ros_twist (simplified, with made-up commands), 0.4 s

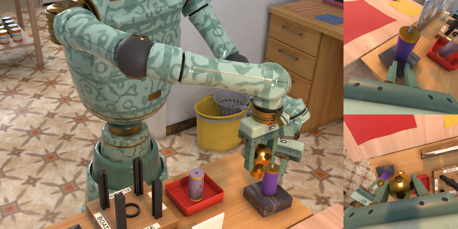R 613 -125 199, 0 -1 -100, -29 -96 1, 54. L 593 9 50, 19 -77 -60, -97 -24 1, 20. Base. Camera 986 -872 816, -56 64 -52, 75 66 1

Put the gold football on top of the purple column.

right_twist: {linear: {x: -0.012, y: 0.188, z: -0.018}, angular: {x: -0.01, y: 0.01, z: 0.15}}
right_gripper: {position: 0.044}
left_twist: {linear: {x: 0.001, y: 0.000, z: -0.014}, angular: {x: 0.00, y: 0.00, z: 0.00}}
left_gripper: {position: 0.020}
cmd_vel: {linear: {x: 0.000, y: 0.000}, angular: {z: 0.000}}
